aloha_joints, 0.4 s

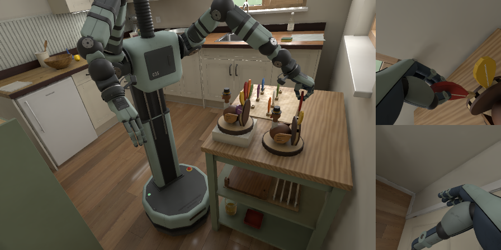R joints 156 -14 -41 128 -42 0 -11, 452 -295 355, 0 0 -100, 100 0 0, 81, tips 13 -10 103, 18 89 104, 3 90 105, -11 90 102. L joints 127 -5 -23 88 4 -9 26, 601 386 260, -5 15 -99, -82 -57 -4, 3, tips 12 -28 104, 20 -43 105, 5 -45 105, -8 -35 47. Torso joints 812. Base. Camera 977 -443 699, -71 45 -55, 60 79 -11
[2.213, -0.086, -0.400, 1.544, 0.075, -0.158, 0.451, 0.04, 0.012, -0.028, 0.104, 0.020, -0.043, 0.105, 0.005, -0.045, 0.105, -0.008, -0.035, 0.047, 2.725, -0.250, -0.714, 2.240, -0.726, -0.008, -0.200, 1.00, 0.013, -0.010, 0.103, 0.018, 0.089, 0.104, 0.003, 0.090, 0.105, -0.011, 0.090, 0.102, 0.812, 0.000, 0.000, 0.000]

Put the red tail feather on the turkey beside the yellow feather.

[2.189, -0.082, -0.389, 1.511, 0.103, -0.196, 0.496, 0.00, 0.014, -0.041, 0.100, 0.018, -0.036, 0.102, 0.005, -0.039, 0.102, -0.008, -0.035, 0.047, 2.725, -0.251, -0.714, 2.240, -0.726, -0.008, -0.200, 1.00, 0.013, -0.010, 0.103, 0.018, 0.089, 0.104, 0.003, 0.090, 0.105, -0.011, 0.090, 0.102, 0.812, 0.000, 0.000, 0.000]
